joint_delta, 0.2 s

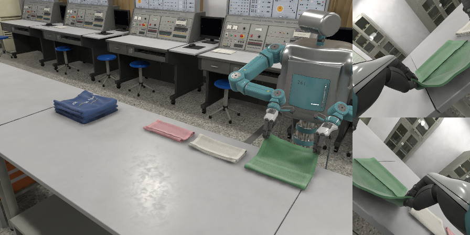R joints 71 27 -86 108 5 -79 84, 561 -56 896, 37 2 -93, 93 6 37, 0, tips 16 35 125, 22 49 125, 5 50 127. L joints 45 42 -54 116 4 -68 61, 560 174 895, 37 -2 -93, -93 5 -37, 0, tips 15 -37 125, 22 -49 125, 4 -47 126. Torso joints 285. Base. Camera 1853 376 1598, -72 -55 -42, -61 79 0

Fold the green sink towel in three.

R500498500491502507499500t504538481i496476486m499485492 L502497499490503505498500t505464481i496524487m502513492 B516500500
